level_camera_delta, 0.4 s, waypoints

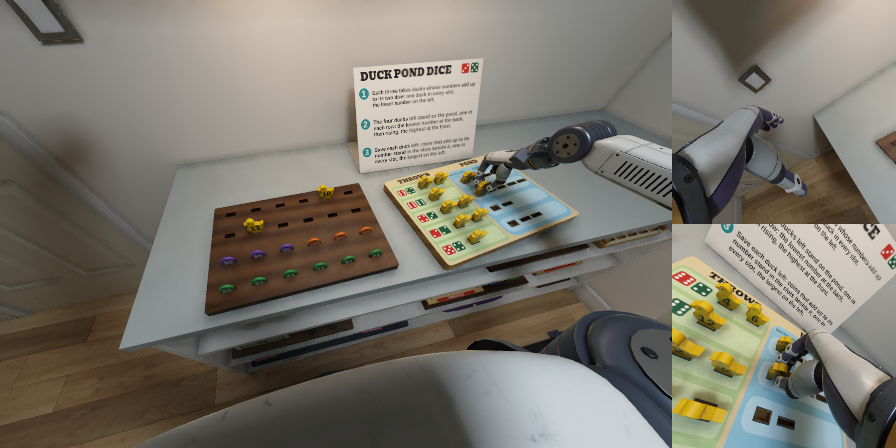R 421 429 484, 0 100 0, -27 0 96, 8, tips 15 34 125, 25 56 126, 6 57 125, -10 43 56, -22 42 51. L -508 67 367, 0 100 0, 25 0 -97, 96, tips 15 12 123, 21 -106 124, 4 -106 125, -13 -107 122, -28 -104 102. Base. Head -15 51. Camera 1285, 0 78 63, 100 0 0

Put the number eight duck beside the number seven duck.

R500509500500500500492t502511497i498494498m500497499r500500500l500500500 B500500500
